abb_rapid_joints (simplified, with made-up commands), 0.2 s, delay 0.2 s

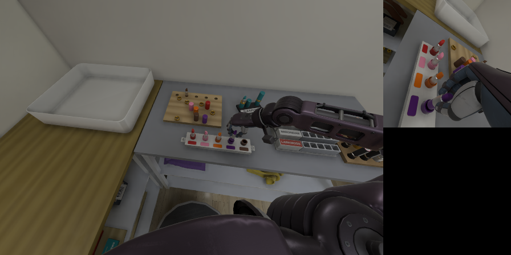R joints 96 92 -111 133 80 -42 -2, 358 -252 84, 0 0 -100, 74 68 0, 9, tips 13 26 104, 20 49 105, 5 47 105, -8 35 47, -18 35 43. Torso joints 617. Head -14 54. Camera 120 -21 528, 56 -14 -81, -25 -97 0
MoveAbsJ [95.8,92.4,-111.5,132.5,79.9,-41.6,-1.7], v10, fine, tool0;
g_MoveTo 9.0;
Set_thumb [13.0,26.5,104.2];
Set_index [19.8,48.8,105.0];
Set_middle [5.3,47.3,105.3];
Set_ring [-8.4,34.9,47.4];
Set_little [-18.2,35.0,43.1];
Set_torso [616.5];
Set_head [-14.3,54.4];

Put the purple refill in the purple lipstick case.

MoveAbsJ [95.6,92.1,-111.6,132.1,79.8,-41.2,-1.8], v10, fine, tool0;
g_MoveTo 0.0;
Set_thumb [13.2,40.2,100.1];
Set_index [18.7,43.5,103.3];
Set_middle [5.2,39.6,102.0];
Set_ring [-8.4,35.0,47.2];
Set_little [-17.9,35.1,43.2];
